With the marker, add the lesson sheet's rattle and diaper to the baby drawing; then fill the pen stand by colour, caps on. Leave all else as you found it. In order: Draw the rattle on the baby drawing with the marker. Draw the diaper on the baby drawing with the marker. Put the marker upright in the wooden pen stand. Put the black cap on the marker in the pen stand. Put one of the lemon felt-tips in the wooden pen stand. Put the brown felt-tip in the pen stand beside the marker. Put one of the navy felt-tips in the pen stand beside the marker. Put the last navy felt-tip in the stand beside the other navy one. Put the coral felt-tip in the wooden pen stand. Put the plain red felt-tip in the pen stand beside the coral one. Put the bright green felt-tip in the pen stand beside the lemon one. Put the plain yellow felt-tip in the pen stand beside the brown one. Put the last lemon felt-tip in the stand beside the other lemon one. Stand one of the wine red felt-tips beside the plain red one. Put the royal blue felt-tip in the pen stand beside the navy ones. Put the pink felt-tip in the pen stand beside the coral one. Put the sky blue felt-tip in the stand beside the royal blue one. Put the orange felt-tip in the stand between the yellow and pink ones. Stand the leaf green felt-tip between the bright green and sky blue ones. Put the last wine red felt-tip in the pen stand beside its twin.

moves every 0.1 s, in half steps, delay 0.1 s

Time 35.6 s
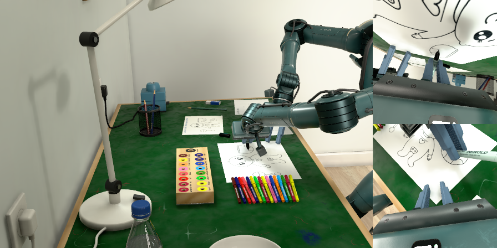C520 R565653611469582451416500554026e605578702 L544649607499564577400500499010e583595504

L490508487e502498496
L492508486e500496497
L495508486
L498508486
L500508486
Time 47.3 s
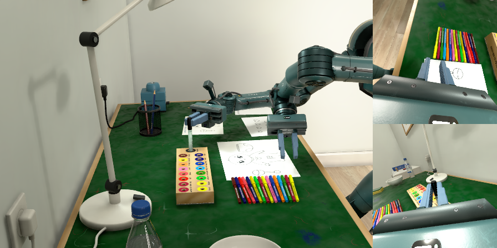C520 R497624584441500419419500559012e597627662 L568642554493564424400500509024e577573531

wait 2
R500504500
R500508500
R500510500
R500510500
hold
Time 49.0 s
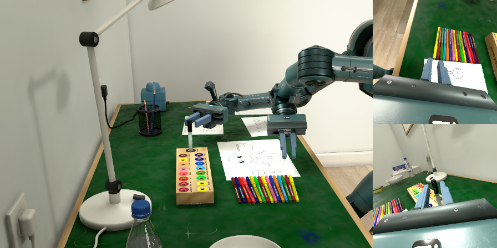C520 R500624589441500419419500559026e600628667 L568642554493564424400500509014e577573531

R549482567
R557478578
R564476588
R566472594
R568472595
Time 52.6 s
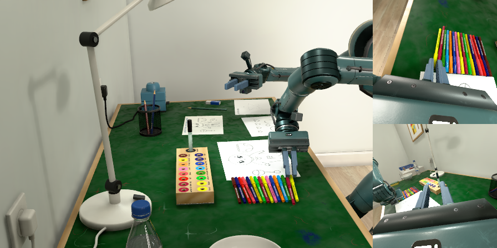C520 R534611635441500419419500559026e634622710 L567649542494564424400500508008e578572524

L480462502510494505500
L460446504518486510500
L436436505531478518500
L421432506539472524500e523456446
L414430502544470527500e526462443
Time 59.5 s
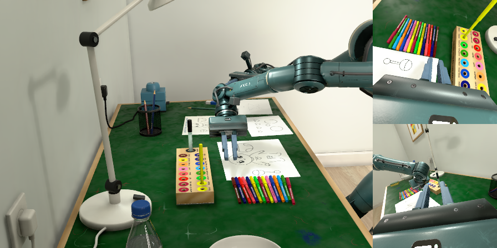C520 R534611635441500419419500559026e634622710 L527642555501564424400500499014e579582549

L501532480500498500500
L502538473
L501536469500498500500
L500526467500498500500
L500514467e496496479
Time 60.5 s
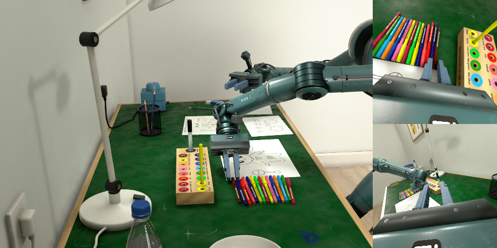C520 R534611635441500419419500559026e634622709 L527651542502564424400500497014e577585540

hold
hold
L499500501500500500486
hold
hold
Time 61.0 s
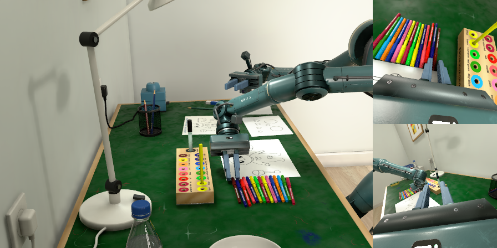C520 R534611635441500419419500559026e634622709 L527651542503564424400500497009e577585540

hold
L500494500
L500486500
L495470510507496504500
L485452525515488510500
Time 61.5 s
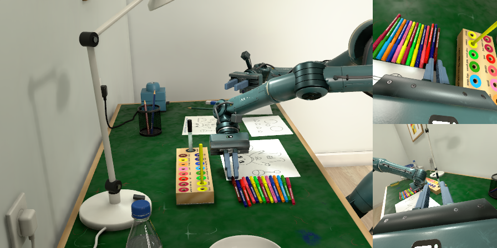C520 R534611635441500419419500559026e634622710 L527648543502566425400499496008e577582539

L473438544526480519500
L466430563539474527500
L463430568546470531500
L463430565550470533500e503452489
L467432561550468533500
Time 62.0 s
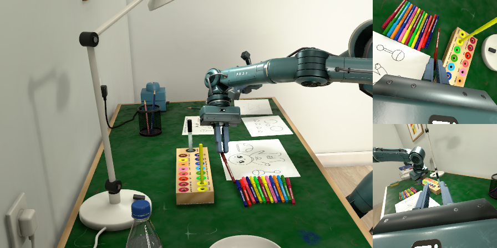C520 R534611635441500419419500559026e634622709 L519632557499586449405483472008e578572539

L471432557550468533500
L479438553550468533500
L482440548550468533500
L489446544550468533500
L494452541550468533500e515472428
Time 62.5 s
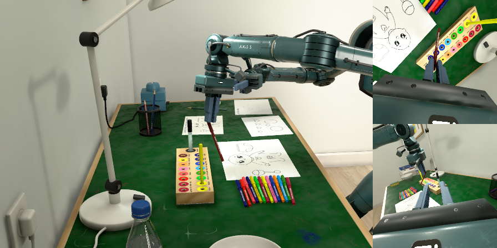C520 R534611635441500419419500559026e634622710 L513614571479597489426477437008e580562525

L489460532549470531500
L477472519547472530500
L456490500544474527500
L434504480539476524500
L433512472529480519500
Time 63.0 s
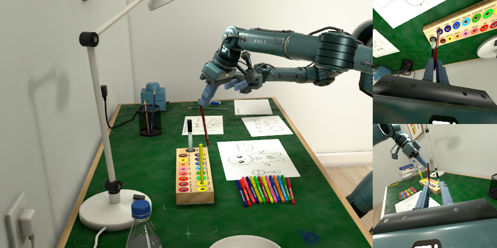C520 R534611635441500419419500559026e634622710 L503607575449583522453494412008e583564509

L450512476519488515500
L472506485511494509500
L489502494
hold
hold
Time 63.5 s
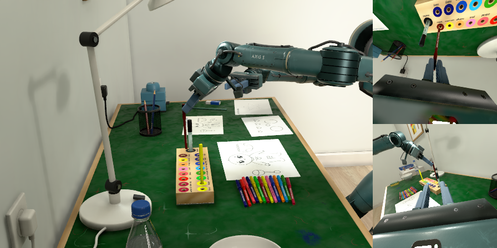C520 R534611635441500419419500559026e634622710 L496609572442577527458500409008e583568507

hold
L497510500497500500500
L493518501496500501500e494498514
L491524503
L491518503
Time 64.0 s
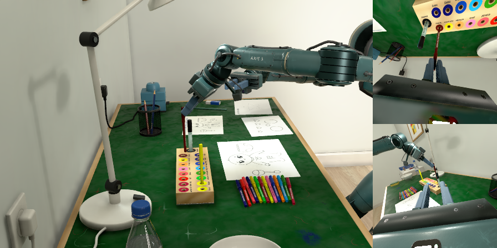C520 R534611635441500419419500559026e634622710 L495612572442577525458498409008e582568508

L491518503
L489516505
L493514504
L500514500
L503518497
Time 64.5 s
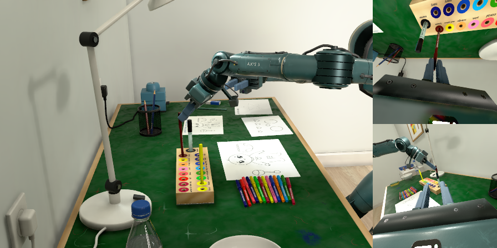C520 R534611635441500419419500559026e634622710 L493617573442577525458498409008e581570510

L503524497
L503524500
L501522501
L500514500499500499500
hold
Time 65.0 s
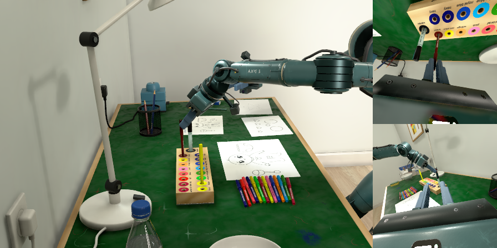C520 R534611635441500419419500559026e634622710 L494622573442578525458498409008e581573510

hold
L501500499500500500510
L500500500500500500506
L500500500
hold
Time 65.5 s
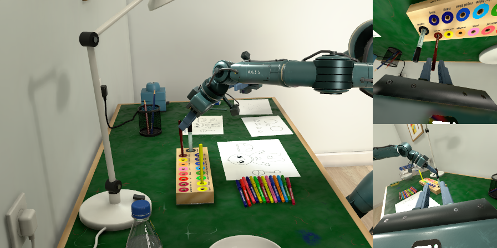C520 R534611635441500419419500559026e634622710 L494622573442578525458498409014e581573510

hold
L504492496
L513484493499500499500
L526476489492504494500
L534474487483510488500
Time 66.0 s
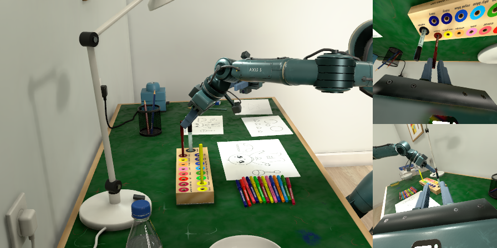C520 R534611635441500419419500559026e634622710 L497619571444579524457497410014e582571508

L540478484471518481500
L544488483461524473500e499470525
L546492484457528469500e494468544
L546496484453530467500
L547500483452532466500
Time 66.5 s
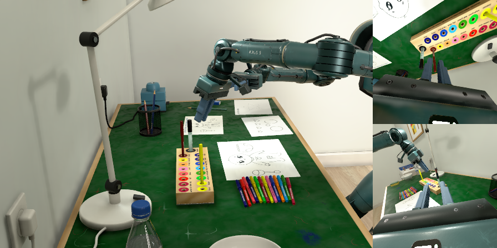C520 R534611635441500419419500559026e634622710 L510615566471596499433479429014e581563515

L546506482452530466500
L543520479453530467500
L540534476453530467500
L538546470452530466500
L538552470453530467500
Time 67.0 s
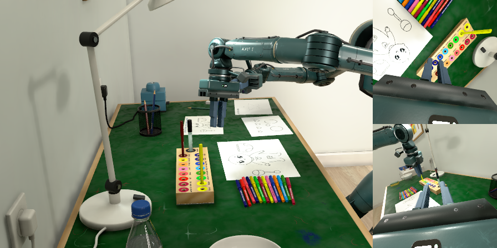C520 R534611635441500419419500559026e634622710 L520622560494594465412479458014e579565530

L536554471451530469500e494528552
L535554470451530469500
L531554471456528470500
L525558471460526472500
L513548476470520479500
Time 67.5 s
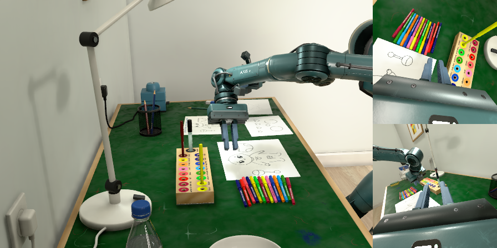C520 R534611635441500419419500559026e634622710 L529638552504569428400497491014e578575542

L505534485481512488500
L500518492489506494500
L500506497
hold
hold
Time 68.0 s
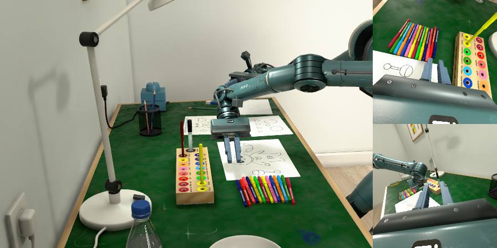C520 R534611635441500419419500559026e634622710 L529641550504564423400500495014e578580545

L500508494
L500520489
L502534482
L504540475
L504534472
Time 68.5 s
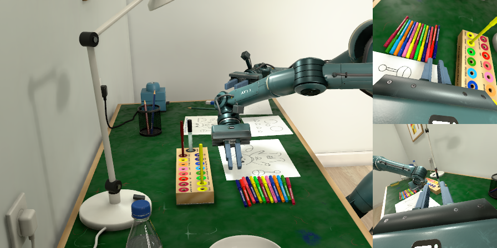C520 R534611635441500419419500559026e634622710 L529648547504564423400500495014e577583542

L504524472e499498479
L502512470500502500500
L502506468
L501500475
L501500483
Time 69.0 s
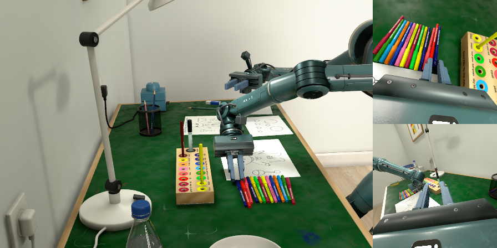C520 R534611635441500419419500559026e634622710 L530651539503564423400500496014e577582536

hold
hold
L500500500
hold
L500500500500500500486
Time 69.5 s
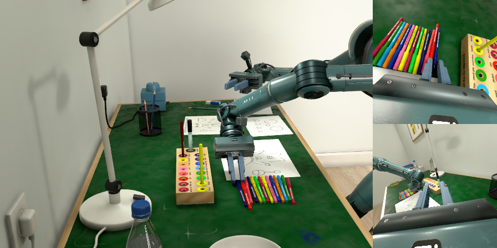C520 R534611635441500419419500559026e634622710 L530651538503564423400500496014e577582535

hold
hold
hold
L500498500
L500490500
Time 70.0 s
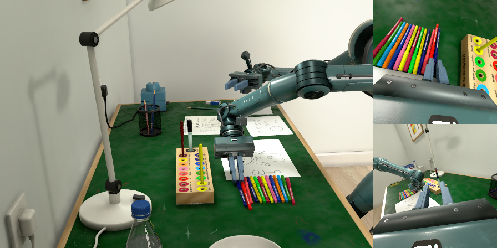C520 R534611635441500419419500559026e634622710 L530651538503564423400500496008e577582535

L497480503504498502500
L490462515511494506500
L481446532519488512500
L470432553529480519500
L461426567539472527500
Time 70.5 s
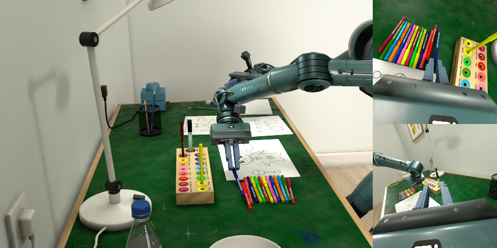C520 R534611635441500419419500559026e634622710 L526639545503574433401493487008e577575534

L458424572546470531500e505454506
L461426570547470533500
L467426564547470533500
L470428558549470531500
L474432554549470531500
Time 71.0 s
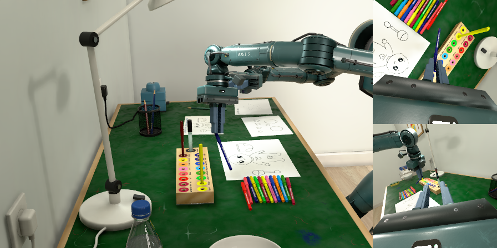C520 R534611635441500419419500559026e634622709 L516617564489596475416478450008e579564532

L480436552549468531500
L486438549547468533500
L490444545547470533500e516472441
L490458536549470531500e519480436
L489474524547470530500
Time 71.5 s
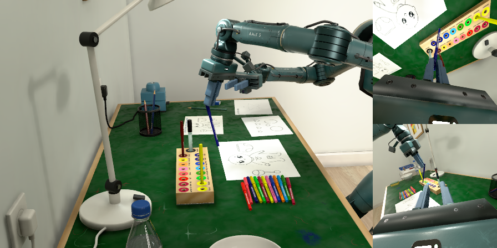C520 R534611635441500419419500559026e634622709 L513603576462592510442485420008e583557517

L483502499544472530500
L478524480542476527500
L481532474531482518500
L488524481518490510500
L495512491508496506500
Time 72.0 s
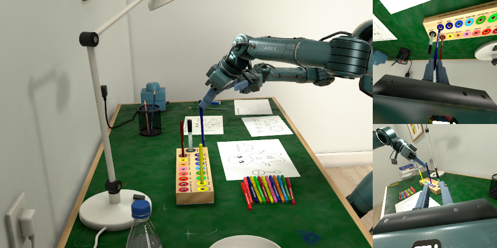C520 R534611635441500419419500559026e634622710 L508608572443578527458500409008e587563501

hold
hold
hold
L497512500499500499500
L493522501496500498500
L491526503
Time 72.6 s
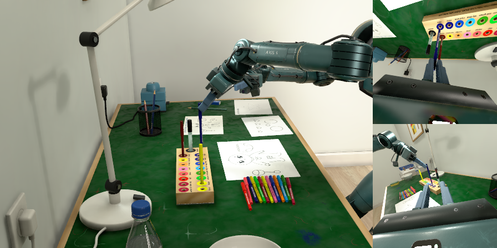C520 R534611635441500419419500559026e634622710 L508610572443578526458500409008e586564501

L493520504
L491518503
L489516502
L491514503
L500514500
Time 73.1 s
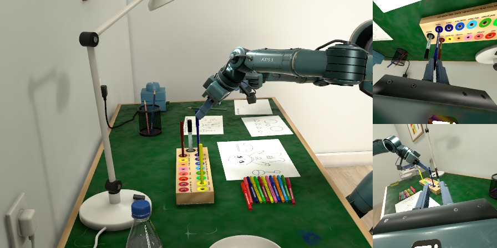C520 R534611635441500419419500559026e634622710 L505615572444579525458499409008e585567503

L504518499
L503524497e500504497
L501526499e499502501
L500522500
L500514500
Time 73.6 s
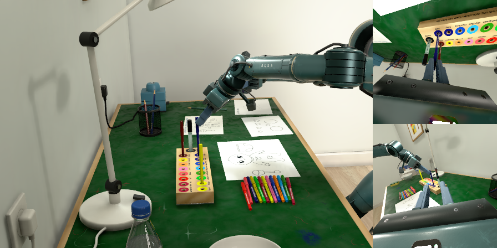C520 R534611635441500419419500559026e634622710 L505621572443578525458499409008e584568502

hold
hold
hold
L500500500500500500510
L500500500500500500506
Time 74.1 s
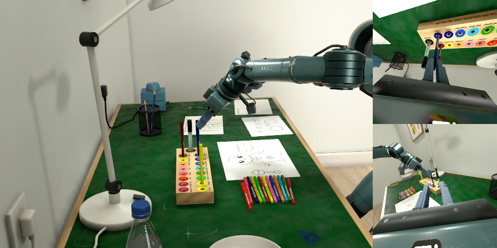C520 R534611635441500419419500559026e634622710 L505622572443578526458499409016e584569502

hold
hold
L504496499
L510488496
L519480491497502497500
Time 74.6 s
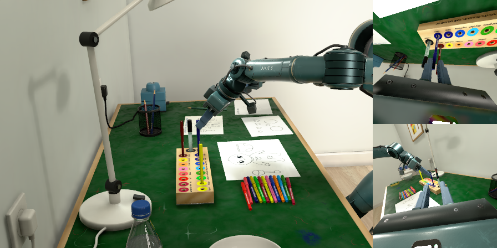C520 R534611635441500419419500559026e634622710 L506621572443578525458499409014e585568501

L526474484490506493500
L535478478478514485500
L540490476465522478500
L539504477457526472500
L539518480454530469500
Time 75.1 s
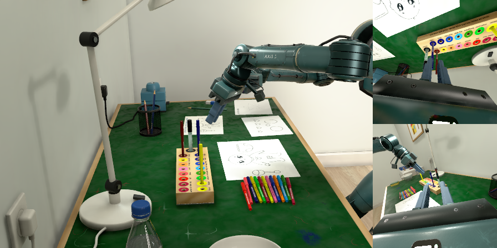C520 R534611635441500419419500559026e634622709 L516617566460591512444486418014e586563503

L537526481453530467500
L536530483452530466500e481492564
L536532486451530469500
L534532487451532469500
L534534487453532467500
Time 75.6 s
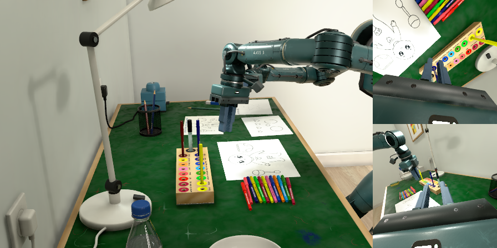C520 R534611635441500419419500559026e634622710 L526625562487597477418477447014e581562519

L534532487453530467500
L536530488451530469500
L533530488451530469500
L530536485454530469500e495528568
L525544482456530470500
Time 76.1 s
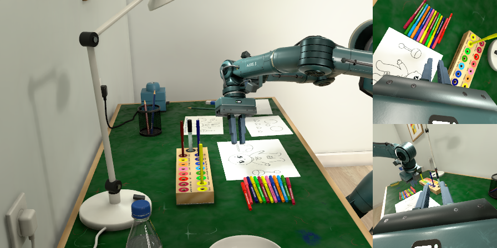C520 R534611635441500419419500559026e634622710 L534634558503579439402489481014e578569537

L517542484464524476500
L509536486475516485500
L503522489486508491500
L500510494494504497500
hold
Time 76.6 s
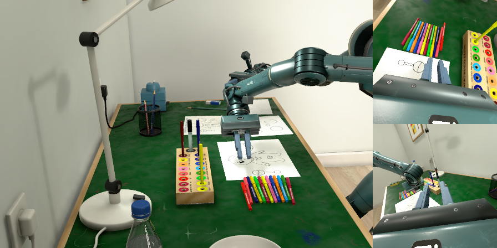C520 R534611635441500419419500559026e634622710 L537641555503564423400500496014e578576545

hold
hold
L500508494
L502518487
L502532479
L502540473500502500500
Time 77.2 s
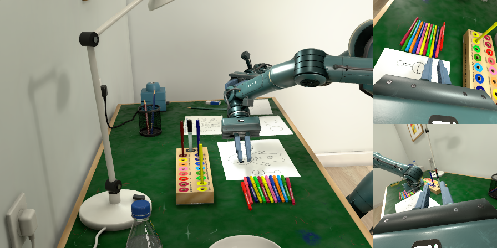C520 R534611635441500419419500559026e634622709 L537645553503564423400500496014e578578543

L502536470
L502526468
L502512468
L502504470e498492480
L499500476e500486486
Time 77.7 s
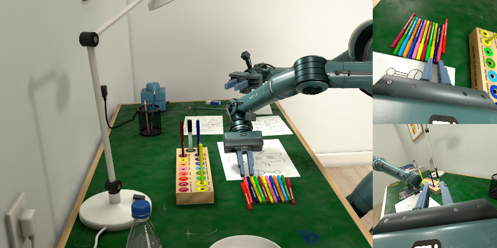C520 R534611635441500419419500559026e634622710 L537651545502564423400500497014e577579537

L499500484e502490487
L500500492
hold
hold
L500500500500500500486
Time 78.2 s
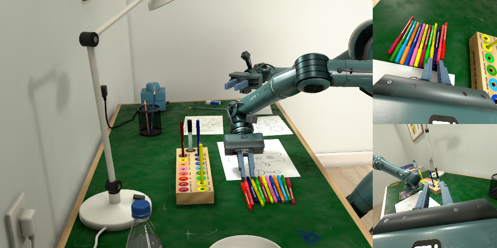C520 R534611635441500419419500559026e634622709 L537651542502564423400500497014e577578535

hold
hold
hold
hold
L500492500
L497480503501498501500
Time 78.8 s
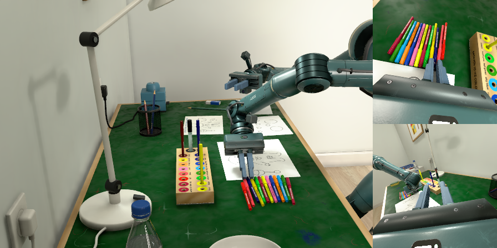C520 R534611635441500419419500559026e634622709 L537650542502564423400500497008e577578535

L488460514508494506500
L475444526519488512500
L462432541532480519500
L452426551542474527500
L449424554544470530500
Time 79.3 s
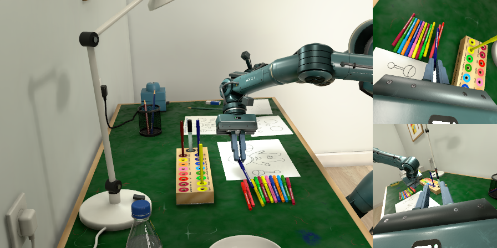C520 R534611635441500419419500559026e634622709 L530635551501580440402488482008e578569532

L452424551546468531500e509460483
L455428545547470533500e511458473
L459428541547470533500e512464464
L463430537549470531500e513470455
L469434534549470531500e516472447
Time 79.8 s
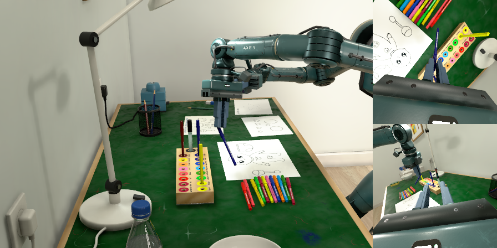C520 R534611635441500419419500559026e634622709 L518614564484597482421477444008e581560525

L475440532549468531500e520476440
L479446528549468531500
L481458518549470531500
L481472507547470533500
L478502488544472530500
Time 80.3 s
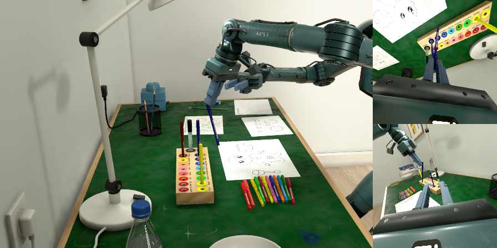C520 R534611635441500419419500559026e634622709 L513603568458590513444486418008e586556507

L474524475540474525500
L480530472531482518500
L488522481519490512500
L496512490
L499506496501498501500
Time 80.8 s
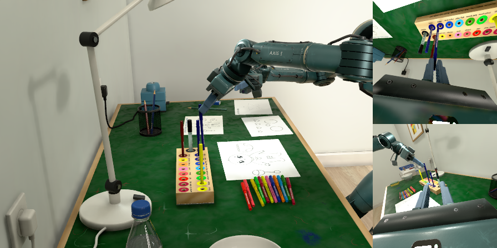C520 R534611635441500419419500559026e634622709 L508608563443577527458500409008e590563494

hold
hold
L497512503494500503500e497494508
L494524503491500503500e494494514
L493526504494500503500
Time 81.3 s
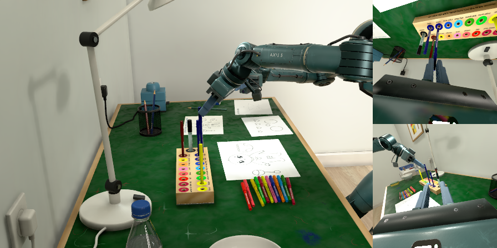C520 R534611635441500419419500559026e634622709 L507611564441578523459496409008e589562496

L493522504
L491518505
L490516504
L493514501
L499514499
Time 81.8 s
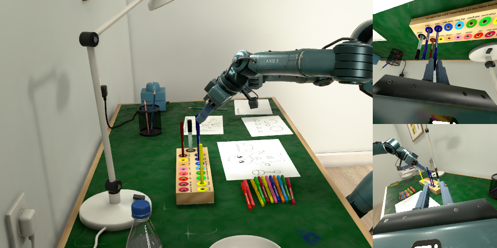C520 R534611635441500419419500559026e634622710 L505616565441577523459496409008e588565498

L503518500
L504524499
L501526499
L500522500
L500514500
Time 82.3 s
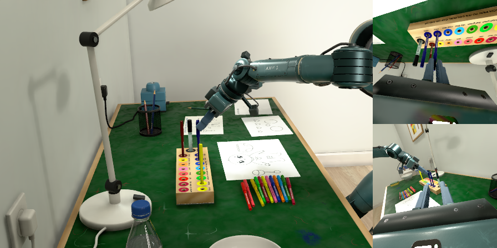C520 R534611635441500419419500559026e634622710 L506621564441577523459496409008e587567497

hold
hold
L500500500499500499510
L500500500499500499506
hold
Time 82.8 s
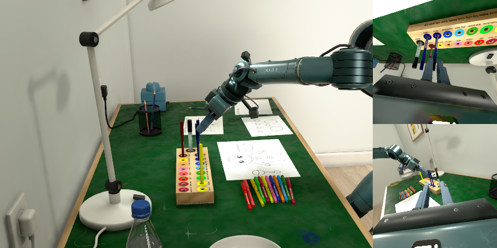C520 R534611635441500419419500559026e634622710 L506622564441578523459495409014e587567497

hold
L500498500
L506492497
L513484493
L524476488493506496500
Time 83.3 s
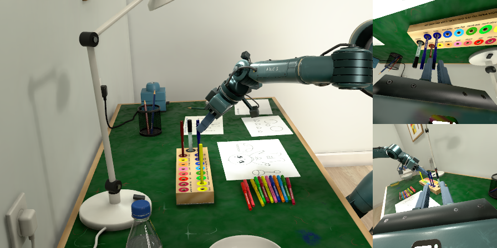C520 R534611635441500419419500559026e634622710 L508620563442578523458495409014e588567496

L533474483485510490500
L537484481471518481500
L537498479461524473500e495470527
L537512481454528469500
L536522483453530467500
